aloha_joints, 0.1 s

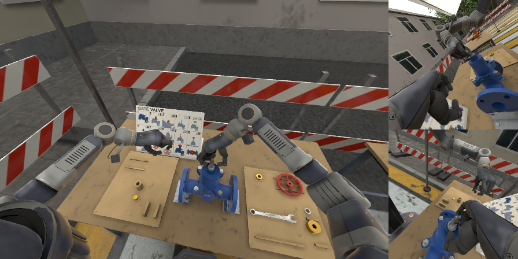R joints 20 63 -66 73 97 -91 -41, 428 -2 1012, -34 -4 -94, -11 99 0, 21, tips 17 22 107, 17 71 108, 6 43 74, -10 40 65, -21 39 58. L joints 75 60 -88 87 120 -60 -74, 479 202 997, 17 -42 -89, -33 83 -45, 13, tips 18 -27 107, 17 -67 107, 6 -43 74, -10 -40 66, -22 -39 59. Torso joints 650. Base. Camera 115 15 1515, 70 12 -70, 17 -99 0
[1.308, 1.051, -1.541, 1.524, 2.092, -1.054, -1.290, 0.14, 0.018, -0.027, 0.107, 0.017, -0.067, 0.107, 0.006, -0.043, 0.074, -0.010, -0.040, 0.066, -0.022, -0.039, 0.059, 0.352, 1.102, -1.152, 1.275, 1.685, -1.588, -0.719, 0.22, 0.017, 0.022, 0.107, 0.017, 0.071, 0.108, 0.006, 0.043, 0.074, -0.010, 0.040, 0.065, -0.021, 0.039, 0.058, 0.650, 0.000, 0.000, 0.000]

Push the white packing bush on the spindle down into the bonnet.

[1.308, 1.050, -1.542, 1.523, 2.092, -1.054, -1.291, 0.14, 0.018, -0.027, 0.107, 0.017, -0.067, 0.107, 0.006, -0.043, 0.074, -0.010, -0.040, 0.065, -0.022, -0.039, 0.059, 0.434, 1.062, -1.149, 1.402, 1.612, -1.498, -0.511, 0.22, 0.017, 0.022, 0.107, 0.017, 0.071, 0.108, 0.006, 0.043, 0.074, -0.010, 0.040, 0.065, -0.021, 0.039, 0.059, 0.651, 0.000, 0.000, 0.000]
